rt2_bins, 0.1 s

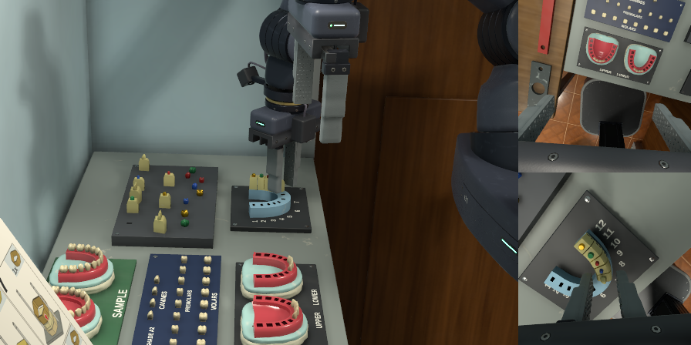R 405 -230 45, 0 0 -100, -80 -60 0, 26. L 451 96 275, 0 0 -100, 0 -100 0, 110. Base. Camera 686 934 580, -19 -90 -40, -98 19 4

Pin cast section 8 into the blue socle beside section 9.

0 128 128 128 128 128 128 204 128 128 128 128 128 128 0 128 128 128
